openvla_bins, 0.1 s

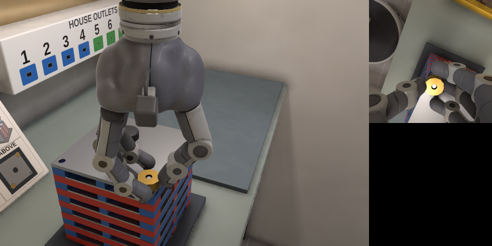R -40 63 405, -4 86 51, -100 -4 -1, 22, tips 0 -18 174, 30 9 174, 0 27 179, -30 10 174. Base. Camera 462, 4 -86 -51

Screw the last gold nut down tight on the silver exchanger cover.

128 129 128 128 163 149 12 128 128 128 128 127 128 128 128 128 128 127 128 128 128 128
